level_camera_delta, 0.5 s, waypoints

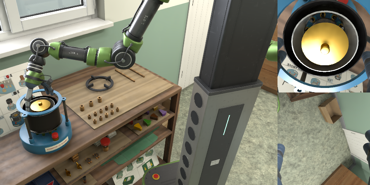R 476 683 1254, -20 84 51, -32 -55 78, 126, tips 0 -75 146, 12 74 147, -12 74 147. L -418 688 911, 0 100 0, -38 0 -93, 126, tips 0 74 146, 12 -71 147, -12 -70 147. Base. Camera 909, 2 57 82, 100 -3 0

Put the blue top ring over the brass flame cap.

R500500500500500500500i500500500m500500500 L500509501500500500498t500496500i500504500m500503500
